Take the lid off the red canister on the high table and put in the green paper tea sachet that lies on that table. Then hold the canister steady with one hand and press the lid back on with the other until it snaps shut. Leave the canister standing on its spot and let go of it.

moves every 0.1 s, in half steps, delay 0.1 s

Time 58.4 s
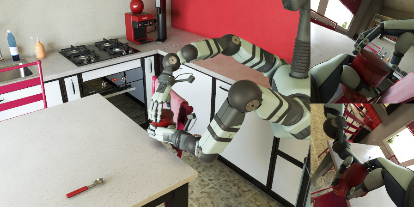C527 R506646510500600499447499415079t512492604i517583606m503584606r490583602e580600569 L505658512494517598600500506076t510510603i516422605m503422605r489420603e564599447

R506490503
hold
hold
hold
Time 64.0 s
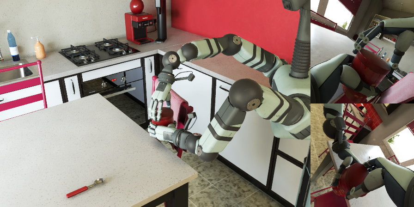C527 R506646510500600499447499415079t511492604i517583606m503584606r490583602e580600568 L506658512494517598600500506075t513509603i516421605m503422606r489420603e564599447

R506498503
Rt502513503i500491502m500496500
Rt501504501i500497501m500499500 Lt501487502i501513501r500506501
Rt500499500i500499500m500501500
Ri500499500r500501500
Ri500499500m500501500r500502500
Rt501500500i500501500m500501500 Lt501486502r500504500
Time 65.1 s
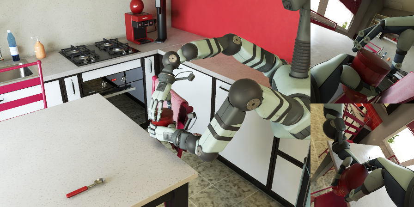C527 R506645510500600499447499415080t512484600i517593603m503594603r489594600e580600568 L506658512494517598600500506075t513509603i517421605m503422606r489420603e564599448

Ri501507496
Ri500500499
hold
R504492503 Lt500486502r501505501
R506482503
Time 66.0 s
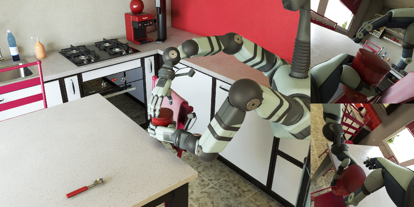C527 R507639511500600499447499415080t513483600i518595601m503596602r489596599e582596569 L505658511494517598600500506075t512509603i517421605m503422606r490420603e564599447

R536460542 L465502454500480500500
R537468545 L450502435500474500500t500486502r500504500
R532478538e512484540 L440502421500470500500
R524486526 L433504414498466500500
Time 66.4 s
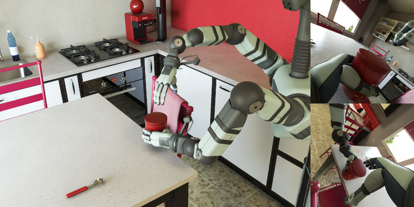C527 R514631520500600499447499415080t513483600i518595601m503596602r489596599e587589579 L494659498476517596597500524075t512509603i517421605m503422606r489420603e565601443

R514494512 L431504412498464500500
R507496505 L433506414500464502500
L443508426500468502500
L453512440500474500500
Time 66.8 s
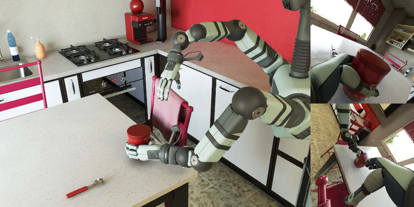C527 R515631521500600499447499415080t513483600i518595601m503596602r489596599e588589581 L480661481456517588589500545075t512509603i517421605m503422606r489420603e564604441

L470516463500482500500e483522507
L485520479500490500500
L495520493
L502518498
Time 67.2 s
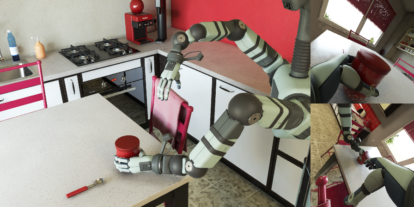C527 R515631522500600499447499415080t513483600i518595601m503596602r489596599e588588582 L473666473446517583584500554075t512509603i517421605m503422606r489420603e562608441

L504510503
L504504503
L504504501498498500500
hold
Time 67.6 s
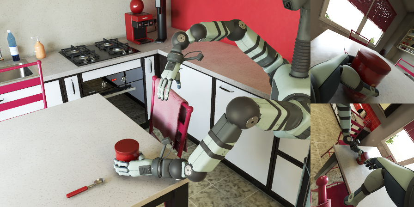C527 R515630521500600499447499415080t513483600i518595601m503596602r489596599e587588581 L473667473446517583584500555075t512509603i517421605m504422606r490420603e561610441

hold
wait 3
R502498502
R500498502
hold
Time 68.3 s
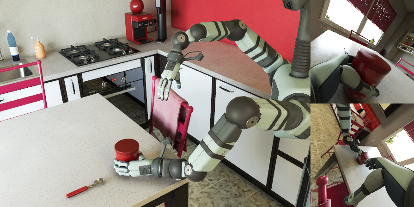C527 R515630522500600499447499415080t513483600i518595601m503596602r489596599e587589581 L473667473446517582584501555075t513509603i517421605m504422606r490420603e561610441

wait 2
Lt499493501i500507501m500504500r500502500
Lt500501500i500501500m500501500r500501500
Li500499500m500499500r500499500
Lt500501500
Li500500501m500499500r500499500
Lt499500500i500500501m500499500r500499500
Lt499503499i500496500m500494500r500496500
Lt499504498i500492498m500489499r500490499
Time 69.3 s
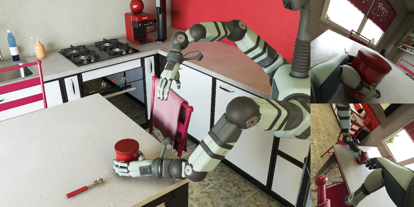C527 R515630521500600499447499415080t513483600i518595601m503596602r489596599e587589581 L473668473446518582583500555081t514513602i518416605m504418606r490417603e561610441

Lt499507496i500488495m499488497r500488497
Lt499507495i500489495m499490496r500489496
Lt500503498i500494497r500495497
Lt500499500i500499499
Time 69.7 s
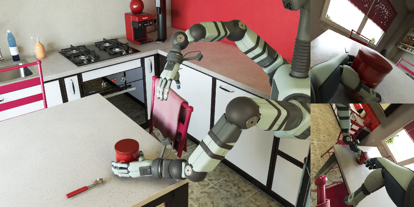C527 R515630522500600499447499415080t513483600i518595601m503596602r489596599e587589581 L473668473446518582583500555081t512520598i518405601m503406603r490405600e561610441

L506496499t501496502
L511494492
L517490481t502499501
L526486468t500500501
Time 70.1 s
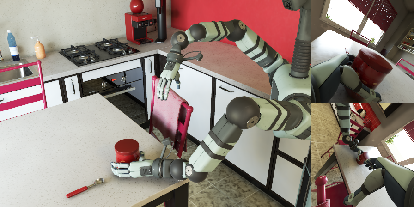C527 R515630522500600499447499415080t513483600i518595601m503596602r489596599e587589581 L474668472446518582583500555081t513517600i518405601m503405602r490404599e562609440

L534480455t499500500
L539474448
L542470444500502500500
L541468446
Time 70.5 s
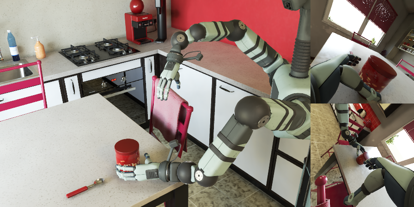C527 R515630521500600499447499415080t513483600i518595601m503596602r489596599e587589581 L482663460446518582584500555081t513516600i518405601m503404602r490404599e569605433

L534472455
L526478468
L515486482
L507492495
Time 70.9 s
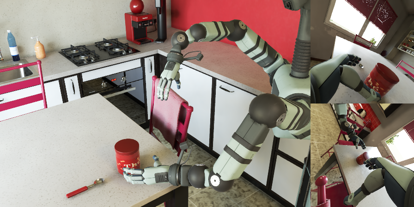C527 R515630521500600499447499415080t513483600i518595601m503596602r489596599e587589581 L487658452446518582584500555081t513516600i518405601m503404602r490404599e574602429

L504496501
hold
hold
hold
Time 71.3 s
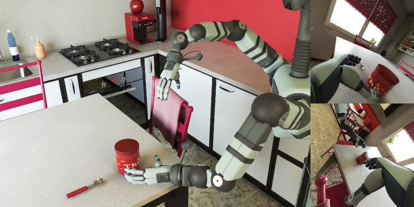C527 R515630522500600499447499415080t513483600i518595601m503596602r489596599e587589581 L487658452446518582584500555081t513516600i518405601m503404602r490404599e575602429

hold
hold
hold
hold
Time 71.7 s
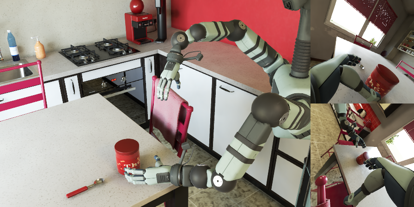C527 R515630521500600499447499415080t513483600i518595601m503596602r489596599e587589581 L487658452446518582584500555081t513516600i518405601m503404602r490404599e575602429

hold
hold
hold
hold
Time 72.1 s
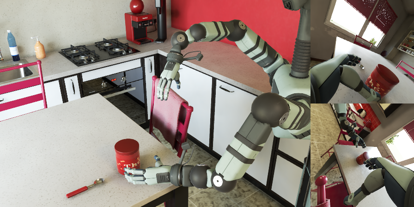C527 R515630522500600499447499415080t513483600i518595601m503596602r489596599e587589581 L487658452446518582584500555081t513516600i518405601m503404602r490404599e575602429

done
